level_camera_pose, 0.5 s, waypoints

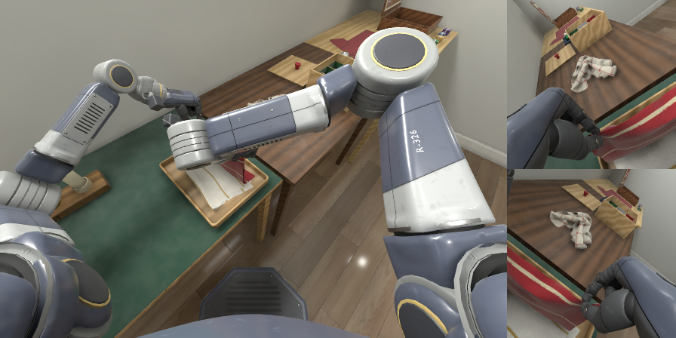R -45 417 334, -2 99 15, 59 -11 80, 0, tips 17 40 123, 21 53 124, 7 45 63, -10 43 56, -22 42 51. L -178 418 468, 15 99 0, -73 11 -67, 0, tips 15 -37 125, 17 -51 126, 7 -45 62, -10 -43 56, -22 -42 50. Base. Head 0 55. Camera 557, 0 82 57, 100 0 0
R489604333498599515559489580000t500500500i500500500m500500500r500500500l500500500 L455605367515599500427511433000t500500500i500500500m500500500r500500500l500500500 B500500500 E500500

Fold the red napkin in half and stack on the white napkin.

R479619323497599513559492580000t500514494i499486494m500500501l501499501 L445619357513599498426509433000t502476490i504522490m500500501r500500501
